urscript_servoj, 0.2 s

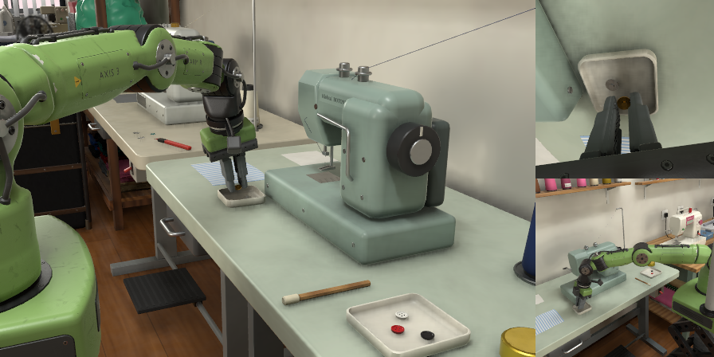R joints -46 79 -2 31 -2 53 -41, 469 462 35, 21 21 -96, -98 4 -20, 14. Torso joints 174. Camera 76 -596 388, 38 88 -29, 92 -40 -1
servoj([-0.8041, 1.3843, -0.0326, 0.5343, -0.0409, 0.9219, -0.7096])
rq_move(216)
set_torso([0.174])

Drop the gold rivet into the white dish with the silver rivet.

servoj([-0.8048, 1.3932, -0.0337, 0.5375, -0.0407, 0.9081, -0.7091])
rq_move(255)
